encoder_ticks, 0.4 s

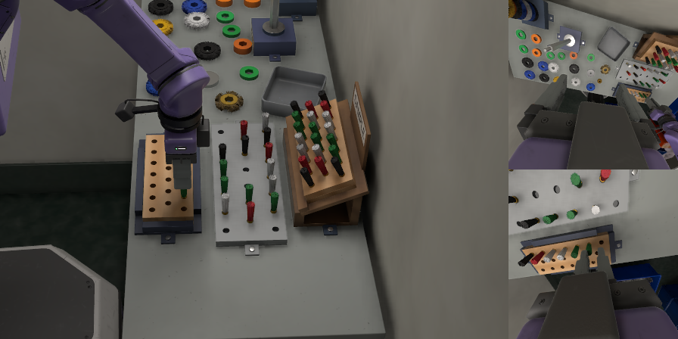R joints 154 9 9 125 -13 -37 37, 408 -212 87, 0 0 -100, -6 -100 0, 18. L joints 140 2 21 53 20 -108 51, 602 160 339, 0 0 -100, 0 -100 0, 94. Torso joints 685. Base. Camera 377 -1230 1082, 11 71 -69, 99 -12 3
3797,2146,2156,3474,1897,1629,2469,18,3636,2068,2292,2650,2272,817,2623,94,685,0,0,2048

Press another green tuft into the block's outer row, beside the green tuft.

3751,2140,2144,3460,1878,1668,2456,18,3622,2062,2293,2630,2277,806,2627,94,685,0,0,2048
